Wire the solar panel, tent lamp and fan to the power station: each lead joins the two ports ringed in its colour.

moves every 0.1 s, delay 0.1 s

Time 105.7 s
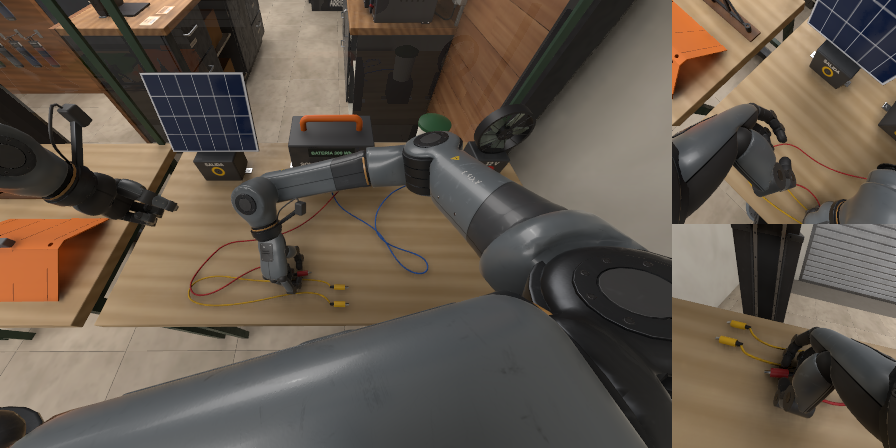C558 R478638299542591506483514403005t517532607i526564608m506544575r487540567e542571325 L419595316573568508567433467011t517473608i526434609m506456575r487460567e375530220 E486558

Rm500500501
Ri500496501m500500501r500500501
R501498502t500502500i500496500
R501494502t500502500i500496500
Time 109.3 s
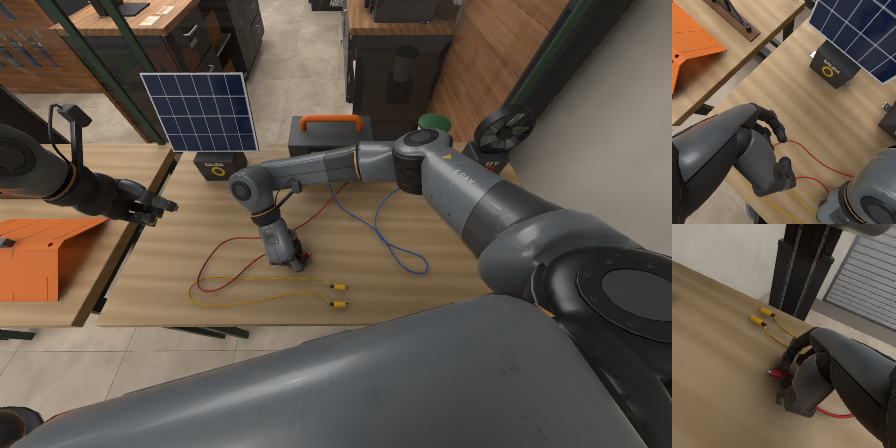C558 R479638310535593508509505401000t516536607i525558609m506545564r486543557e537570325 L419595316573568507567433467011t517473608i526434609m506456575r487460567e375530220 E486558

Rt503510495i499489494
Rt501502499i500498499
R501501500t500499500i500501500
Rt500498500i500502500
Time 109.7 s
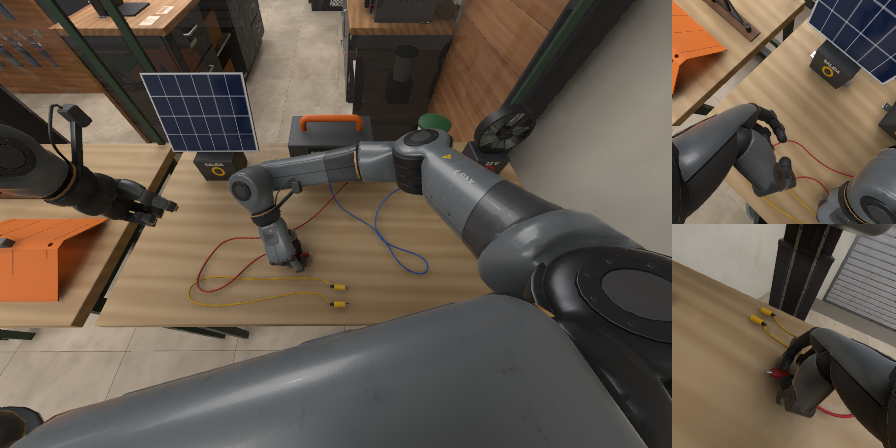C558 R479638310535593508509505401000t516535607i525558609m506545564r486543557e537570325 L419595316573568507567433468011t517473608i526434609m506456575r487460567e375530220 E486558

Rt500497500i500503500
Rt500497500i500503500
Rt501493501i501508500m500499503r500499503
Ri501506500m500499507r500499505
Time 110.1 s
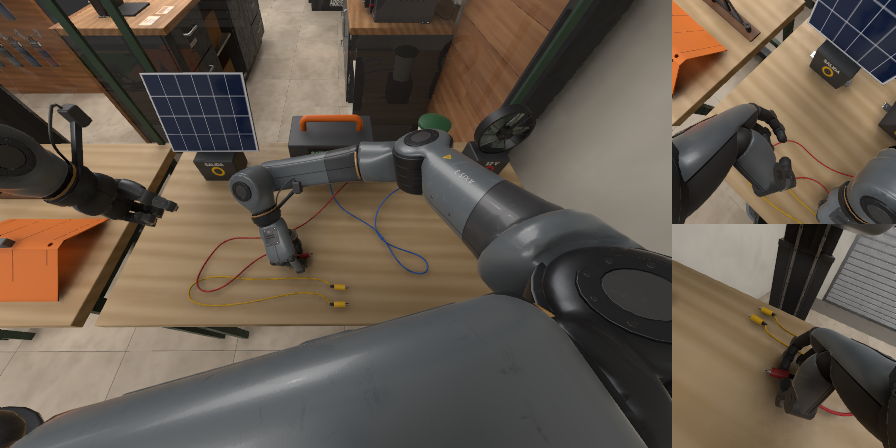C558 R479638310535593508509505401004t516532607i525561609m506545564r486543557e537570325 L419595316573568507566433468011t517473608i526434609m506456575r487460567e375530220 E486558

Ri500504500m500498507r500499505
Rt501498500m500500506r500499505
Rm500500505r500499504
Rr500499504
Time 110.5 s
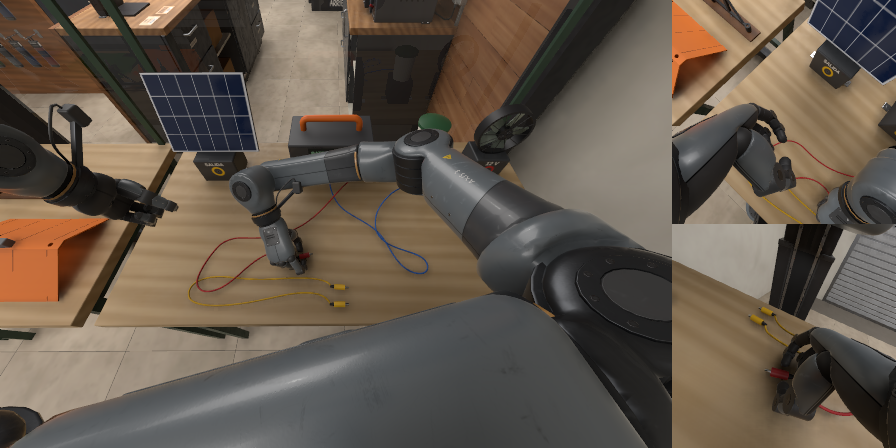C558 R479638310535593508509505401011t517527608i526566609m506543572r487541563e537570325 L419595316573568507567433468011t517473608i526434609m506456575r487460567e375530220 E486558

hold
hold
R500499501502503499500
R500499501504506498500
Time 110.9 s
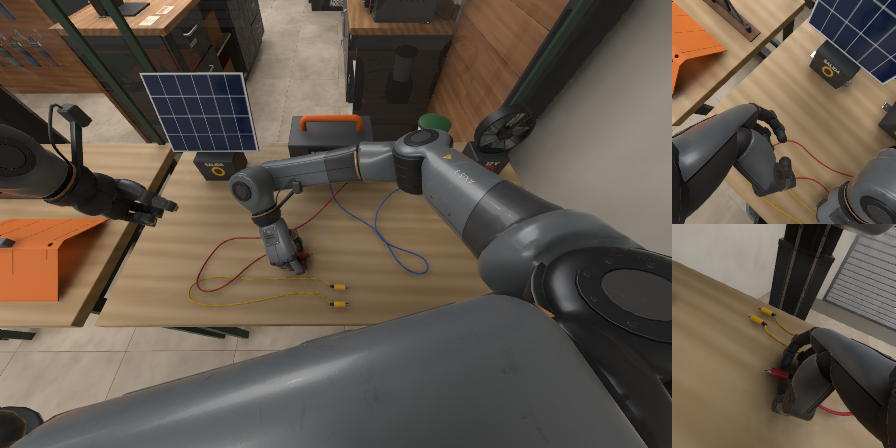C558 R479638310535593508509505401011t517527608i526566609m506543574r487541566e537570325 L419595316573568507567433468011t517473608i526434609m506456575r487460567e375530220 E486558

R501499501505507498500
R501499501505506498500
R500500501504505498500
R500501500503505499500
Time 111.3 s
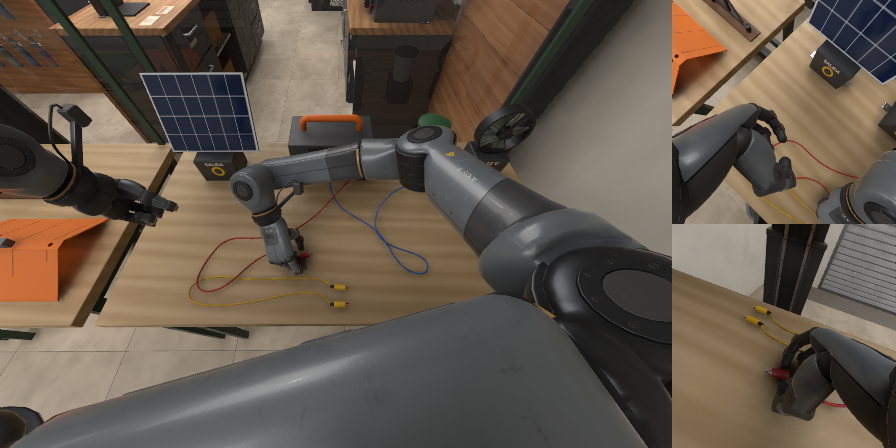C558 R479638311539591511500513401011t517527608i526566609m506543574r487541566e538568325 L419595316573568507567433468011t517473608i526434609m506456575r487460567e375530220 E486558

R500503500
R500505500
R500504500
hold
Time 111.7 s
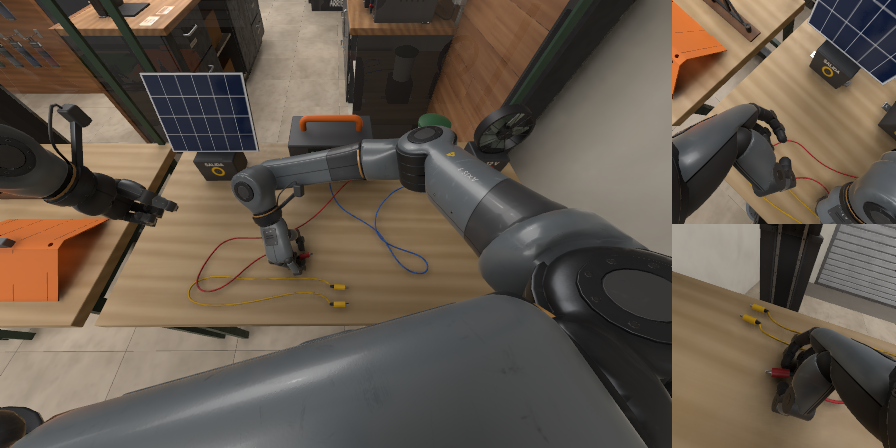C558 R479639311540591512496514401011t517527608i526565608m506543574r487541566e538569326 L419595316573568508567433467011t517473608i526434609m506456575r487460567e375530220 E486558

hold
R500502501t500503500i500498501
R500501501t500505500i500496501
hold
Ri500495500
Ri500495500
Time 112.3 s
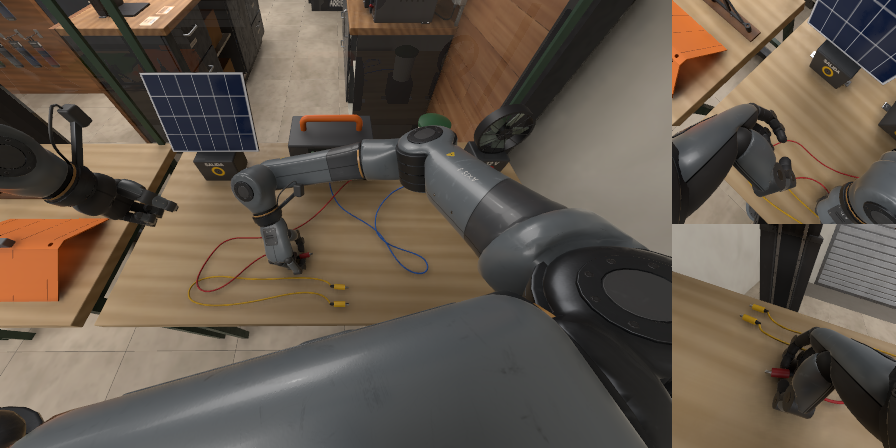C558 R479638311540591511496514401006t517531608i525562609m506543574r487541566e538569325 L419595316573568507566433468011t517473608i526434609m506456575r487460567e375530220 E486558

Rt500501500i500495500
Rt500502500i500496501
Rt500499500i500500501
Rt500501499i500499499
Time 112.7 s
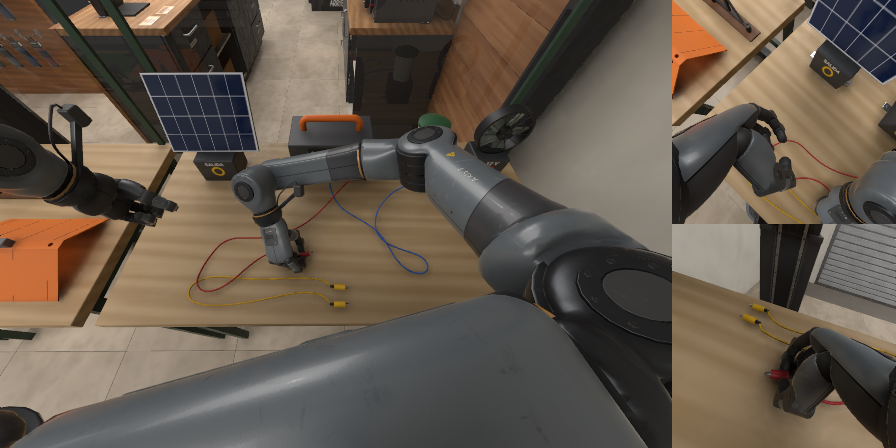C558 R479639311540591512496514401002t517532608i525557609m506543574r487541566e538569325 L419595316573568507567433467011t517473608i526434609m506456575r487460567e375530220 E486558

Rt501503498i500498498m500500497r500500497
R501498500
R501493500t501504499i500496499m500500497
R500488500t500503499i500497499m500500497r500500497
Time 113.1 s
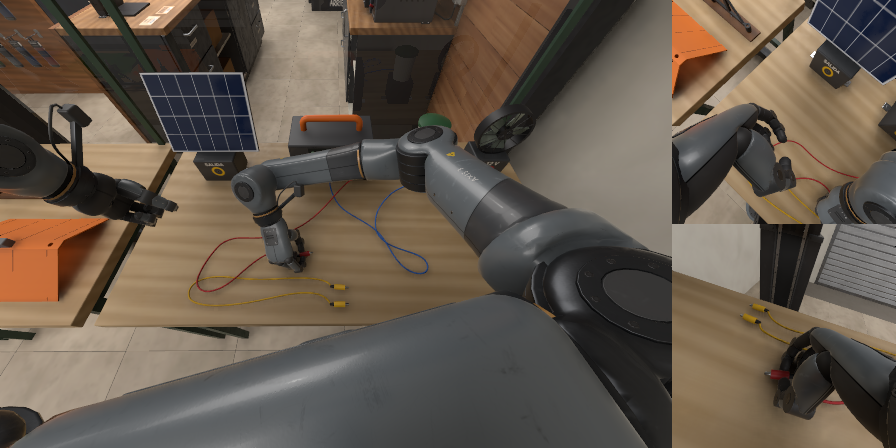C558 R479638311540591512496515401001t517532607i525557608m506543572r487541564e539568325 L419595316573568507567433468011t517473608i526434609m506456575r487460567e375530220 E486558

R500484500500500499500t500502500i500498500m500500497
R500479500m500500497r500500497
R500474500
R500474500
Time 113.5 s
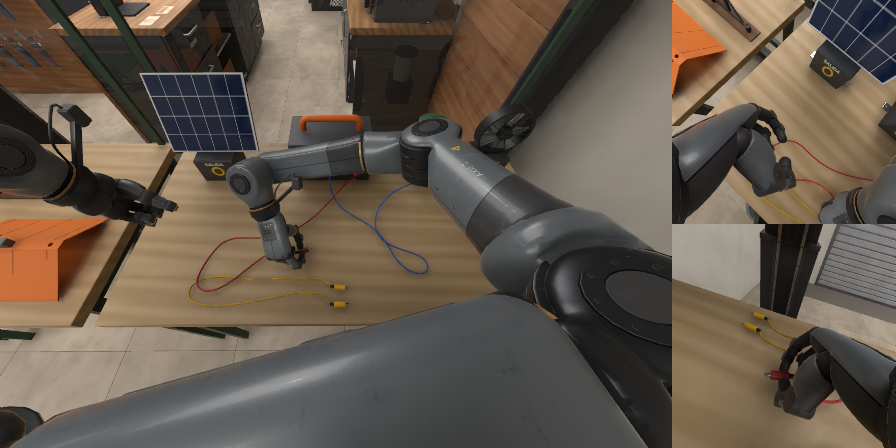C558 R479631311541590512496515401001t517532608i525557609m506543569r487541561e539565326 L419595316573568507567433468011t517473608i526434609m506456575r487460567e375530220 E486558

R500478500
R501488500
R500496500
hold
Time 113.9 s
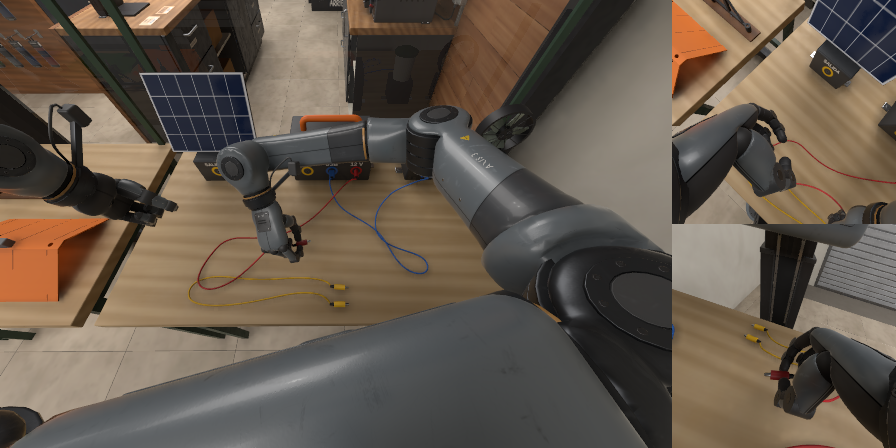C558 R479623311541591512496515401001t517532608i525557609m506543568r487541560e540561328 L419595316573568507567433468011t517473608i526434609m506456575r487460567e375530220 E486558

Rt501503499i500497499m500500501r500500501
R501499500i500496498
R504495502t501506498i499494497m500501500r500501500
R508491505t501509497i499492496m500501498r500501498
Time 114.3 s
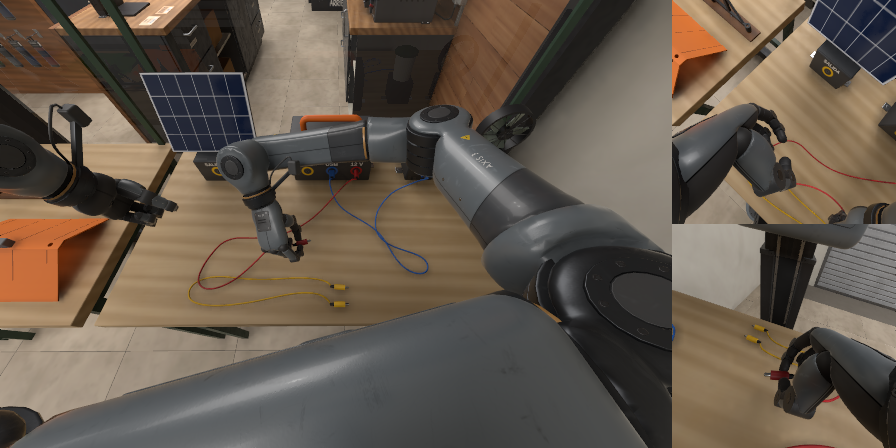C558 R480622311541590512496515401001t517533608i525556609m506543569r487541561e540561328 L419595316573568507566433468011t517473608i526434609m506456575r487460567e375530220 E486558

R509490506t501509496m500500497
R508491505m500500497r500501497
R505495503m500500497
Rt503508497r500501498
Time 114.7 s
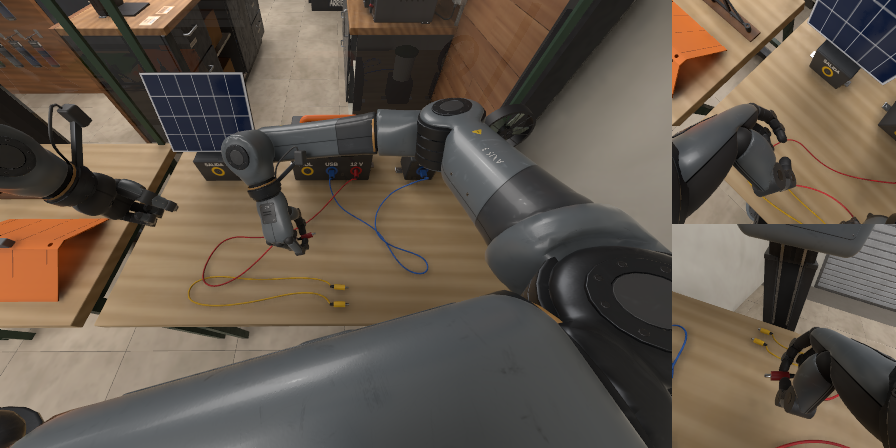C558 R483618313541591512496515401000t516534608i525555609m506544566r487542558e544559328 L419595316573568507567433468011t517473608i526434609m506456575r487460567e375530220 E486558

Rm500501498
hold
hold
B500500495
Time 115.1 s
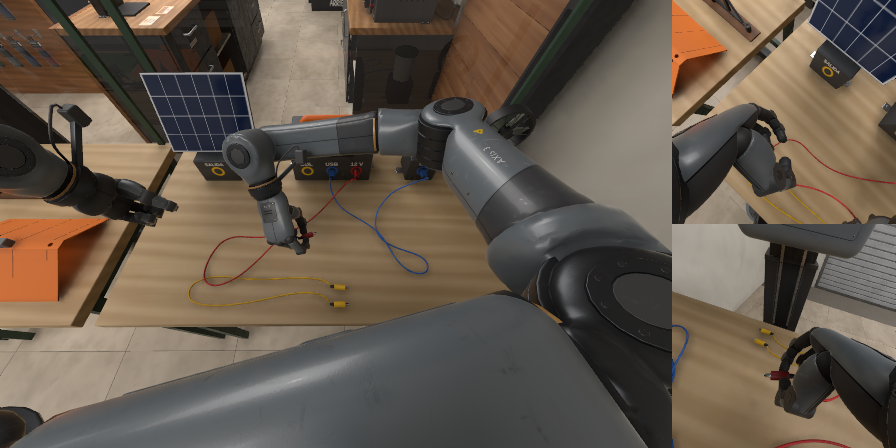C558 R483618313541590512496514401000t516534608i525556609m506545563r486543557e544559328 L419595316573568507566433468011t517473608i526434609m506456575r487460567e375530220 E486558

B500500482
B500500465
L502500501 B500500448
L503500502 B500500438
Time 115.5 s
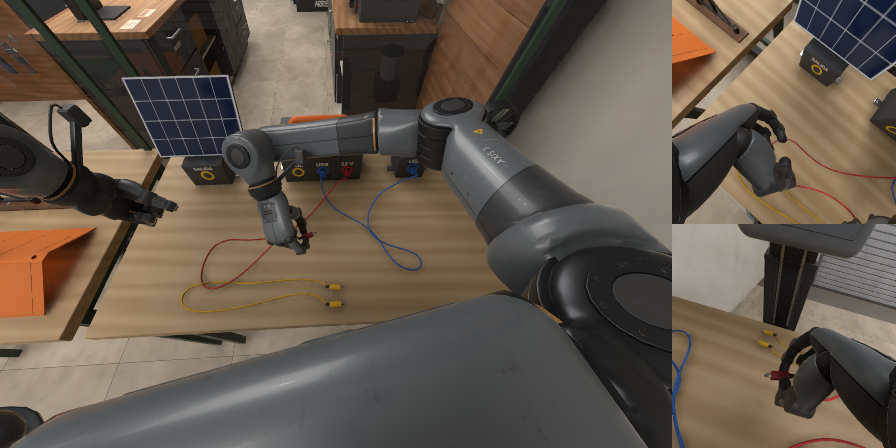C558 R483618314541590512496515401000t516534608i525556609m506545563r486543557e543559330 L420595317573568508566433467011t517473608i526434609m506456575r487460567e376530218 E486558

R502500501 B500500433
B500500433
B500500437
B500500447
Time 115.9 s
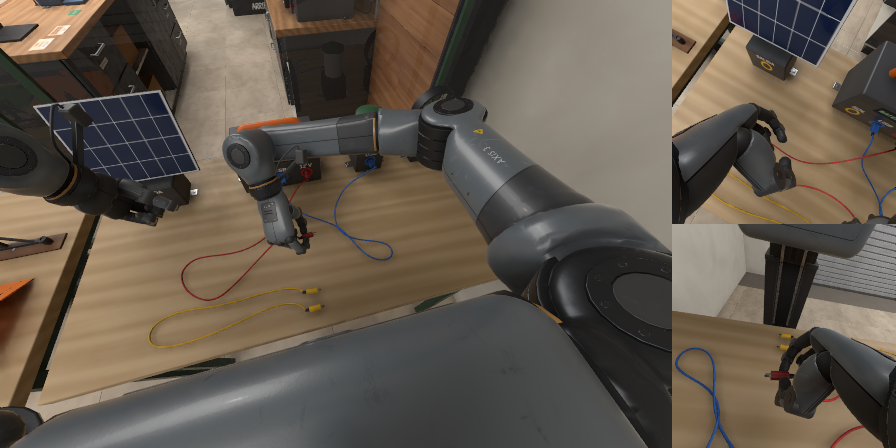C558 R483618313541590512496514401000t516534608i525556609m506545563r486543557e542559329 L420595317573568507566433468011t517473608i526434609m506456575r487460567e375530217 E486558

B500500461
B500500478
Ri499492495
R498499499 L498500498
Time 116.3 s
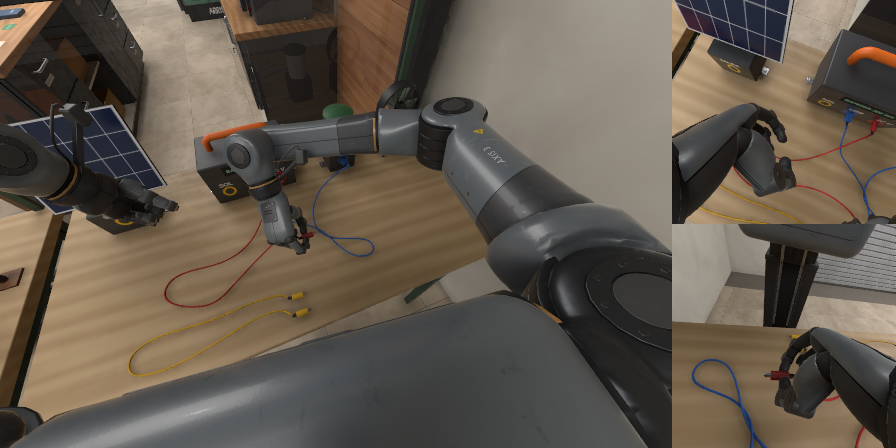C558 R483618313541591512496514401000t516534608i525556609m506545563r486543557e544559328 L419595317573568507567433468011t517473608i526434609m506456575r487460567e374530220 E486558

hold
hold
hold
hold
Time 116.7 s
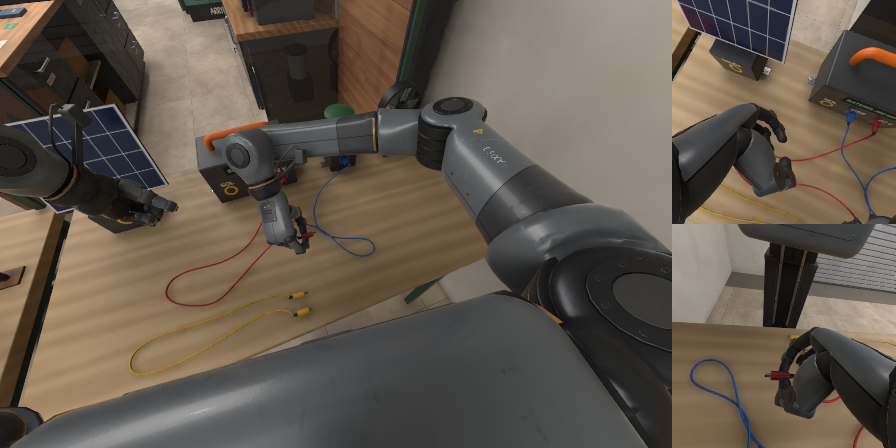C558 R483618313541590512496514401000t516534608i525555609m506545563r486543557e544559329 L419595316573568507566433467011t517473608i526434609m506456575r487460567e375530220 E486558

hold
hold
R508498504501496503500 L512500502498497497500
R518497508502492506500 L527500506495494493500
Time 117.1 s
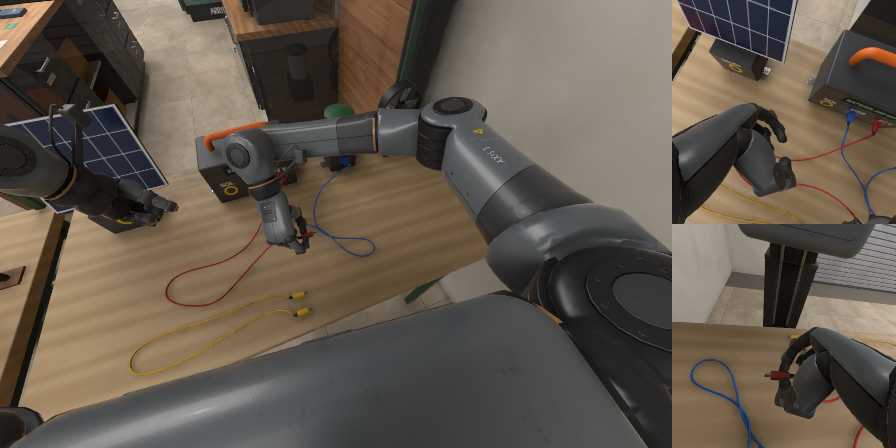C558 R483618314540591512497515401000t516534608i525555609m506545563r486543557e544559329 L420595317573568508566432468011t517473608i526434609m506456575r487460567e375530220 E486558

R525497512503489508500 L538500509493492490500
R529496515504487509500 L543500510492491488500
R530496516504486510500 L544501510492490488500
R530496516504486510500 L544501510492489488500
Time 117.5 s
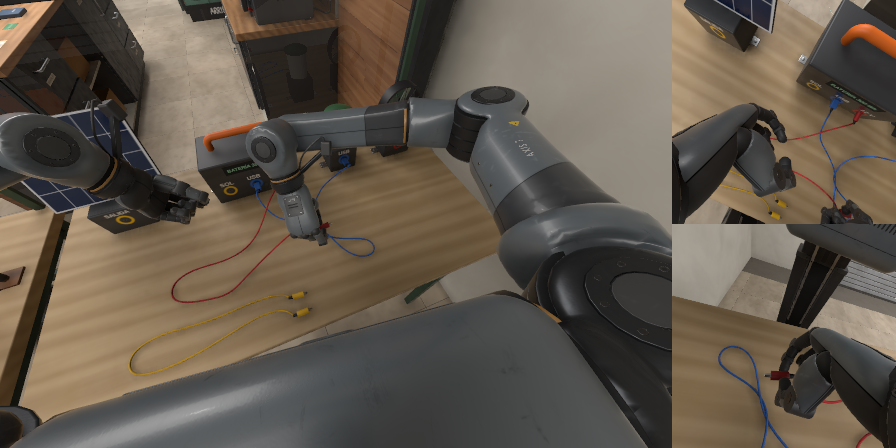C558 R494616319525594523512520403000t516534608i525555609m506545563r486543557e556555329 L437595320582556511557420484011t517473608i526434609m506456575r487460567e373538229 E486558

R529496516504486509500 L544501510492489487500
R529497517504486509500 L544501510492490487500
R529498518503486509500 L544502511492490488500e506517531
R529499518503486509500 L544503512492490488500
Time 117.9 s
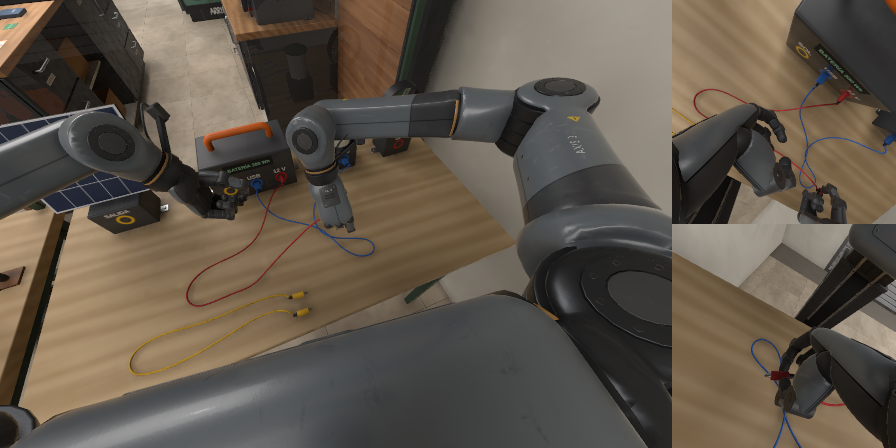C558 R506615327505595531529529409000t516534608i525555609m506545563r486543557e574551326 L457595325589542518542409503011t517473608i526434609m506456575r487460567e373547243 E486558

R529500519504486510500 L544503512492489487500
R529500520504486510500 L544503512492489487500
R529501521504486509500 L544504513493490488500
R528502523504486509500 L544505514493490488500
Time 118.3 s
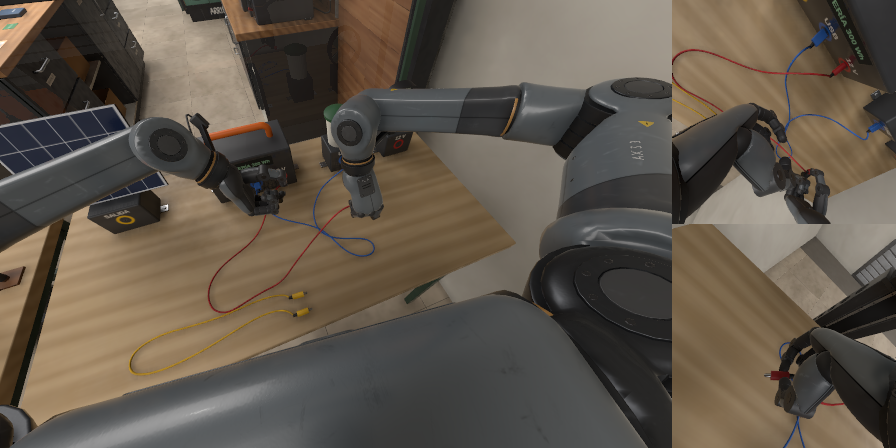C558 R518615336483592535542539418000t516534608i525555609m506545563r486543557e590547318 L476595331592528528523405520011t517473608i526434609m506456575r487460567e378556256 E486558

R527503524504486509500 L544505514492489487500
R527504525504486510500 L543505514492489487500
R527505526504486510500 L542506515492490488500
R527506526504486510500 L542506516492490488500
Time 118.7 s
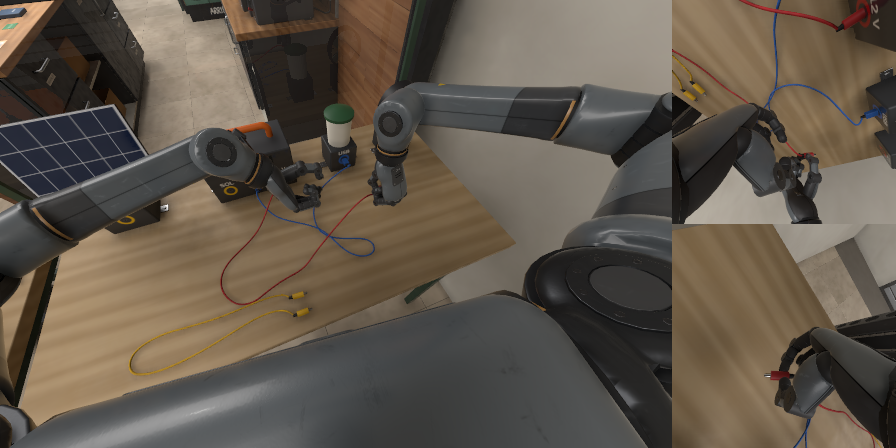C558 R529617346462586534552550430000t516534608i525555609m506545563r486543557e603544308 L496597338591514540500406533011t517473608i526434609m506456575r487460567e386565268 E486558

R526507527504485510500 L543507517492489488500
R525508528504485510500 L542507517492489488500e527517520
R525508529504486510500 L542508518492489487500e529518518
R525509530504486509500t503510496i499490494 L542509519493489487500e532520516
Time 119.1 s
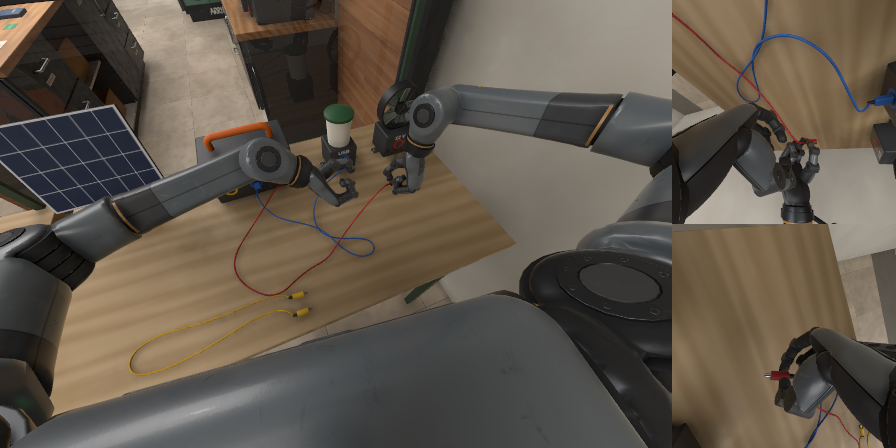C558 R540620358443577528556562445000t516534608i525555609m506545563r486543557e609543300 L514600346585504553477413544011t517473608i526434609m506456575r487460567e397573278 E486558

R524510530504486509500t504512495i499488493 L541509519493490488500e534519514
R523511531504486510500t504513493i499487491 L541509519492490488500
R523511532504486510500t504515493i499486490 L541509520492489488500
R523512532505486510500t504517492i499484489 L541510520492489488500
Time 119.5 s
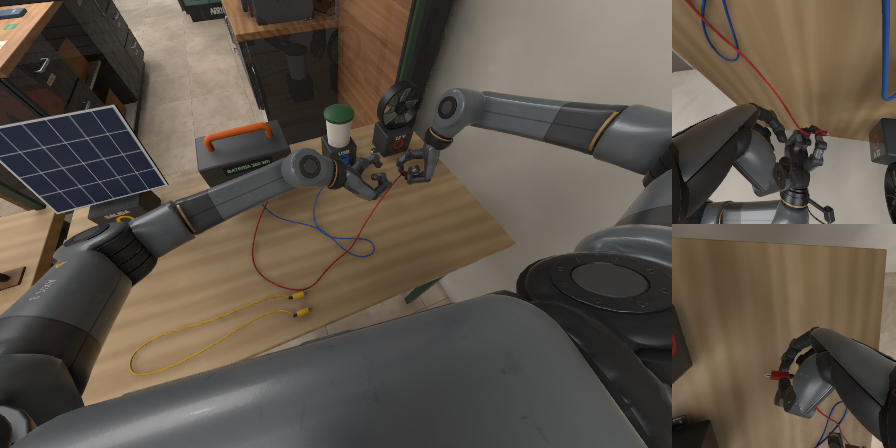C558 R550624372427566518556573460000t517534608i525555609m506545563r486543557e610546299 L533603355576496565455425548011t517473608i526434609m506456575r487460567e413582285 E486558

R522512531504487509500t505517491i499484488 L539510519493490488500
R520511528504488508500t505517491 L535509518493490489500
R515508522503490507500 L527507515494492491500
R510506516502493505500 L519505511496494494500
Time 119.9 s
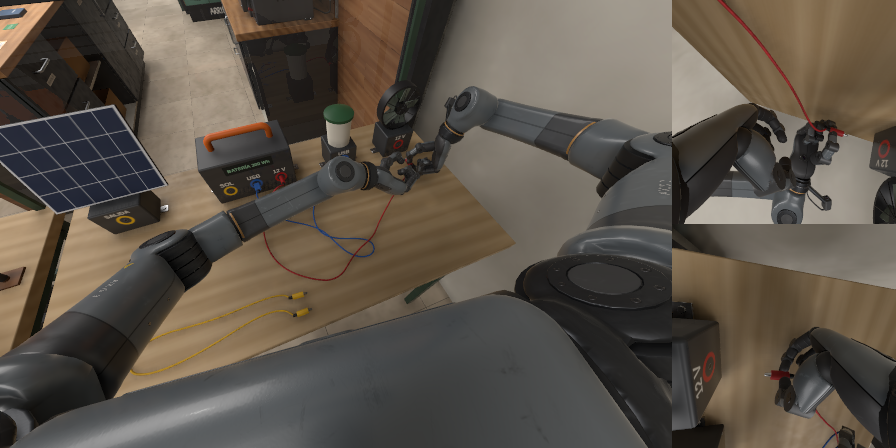C558 R558628384416554506552582475000t517534608i525555609m506545563r486543557e606555304 L549607363565492576436440548011t517473608i526434609m506456575r487460567e431590287 E486558

R505503508502496503500t505515492i499485489 L509503506499497497500
Rt504511495i499489492m500500499r500500499 L502501502500499499500
Rt503507497i499491495
L499499499
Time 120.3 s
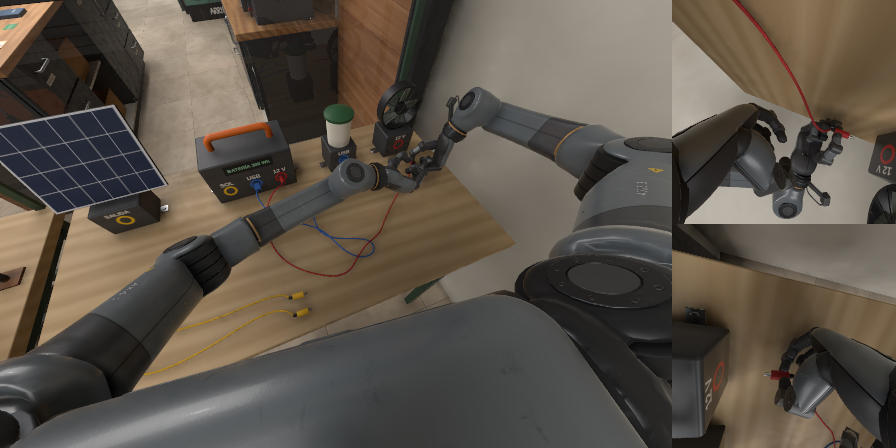C558 R560630387414551502549585479000t517534608i525555609m506545563r486543556e603559306 L553608366561491579432444547011t517473608i526434609m506456575r487460567e439593286 E486558

hold
Rm500500501
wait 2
R499499500
L499499500
hold
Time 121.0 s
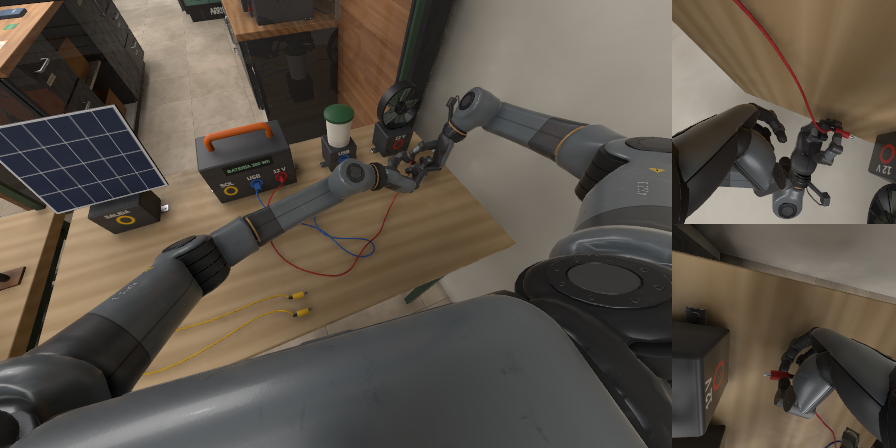C558 R560629387414551502549585479000t517533608i525555609m506545563r486543556e603559306 L553608366561491579432444547011t517473608i526434609m506456575r487460567e439593286 E486558

hold
L500500500
hold
R497499506
R493498517501499500500
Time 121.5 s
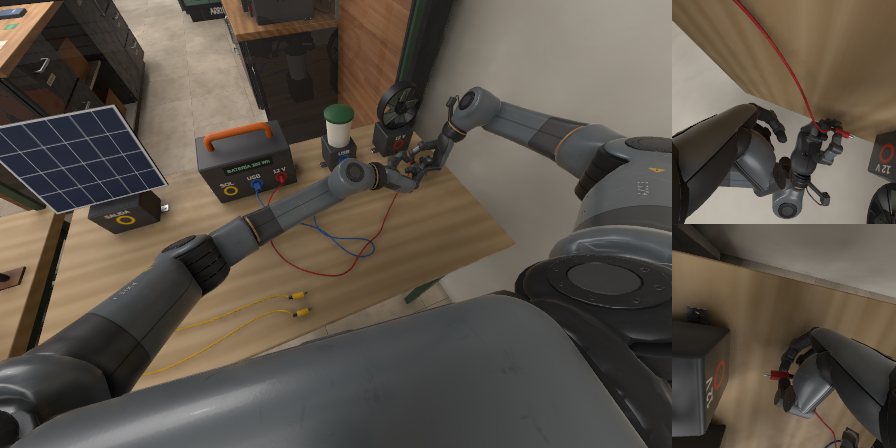C558 R560629388414551502549585480000t517533608i525555609m506545563r486543556e602559307 L553608366561491579432444547011t517473608i526434609m506456575r487460567e439593286 E486558

R491498523501498500500
R490498522501498500500 L499500501
R492498518
R495499512
